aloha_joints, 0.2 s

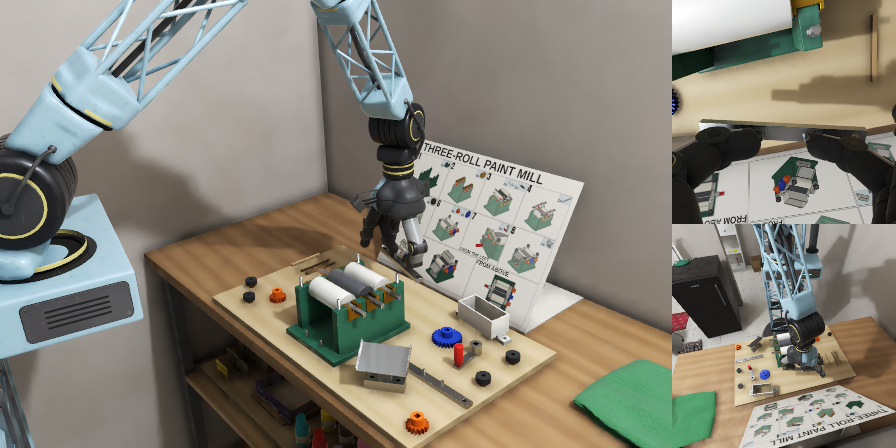R joints 14 45 25 107 -32 35 -55, 702 57 110, 1 0 -100, 6 100 0, 39, tips 0 -32 158, 30 104 172, 0 30 160, -30 100 174. Torso joints 577. Base. Camera 84 -971 720, 39 83 -41, 89 -45 -6
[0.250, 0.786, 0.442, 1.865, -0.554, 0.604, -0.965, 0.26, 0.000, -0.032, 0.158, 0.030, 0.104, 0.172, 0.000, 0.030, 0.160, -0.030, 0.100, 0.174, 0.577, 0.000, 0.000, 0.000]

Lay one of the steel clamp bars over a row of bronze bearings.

[0.243, 0.671, 0.397, 1.915, -0.416, 0.635, -0.730, 0.16, 0.000, -0.021, 0.154, 0.030, 0.101, 0.174, 0.000, 0.014, 0.153, -0.030, 0.096, 0.175, 0.577, 0.000, 0.000, 0.000]
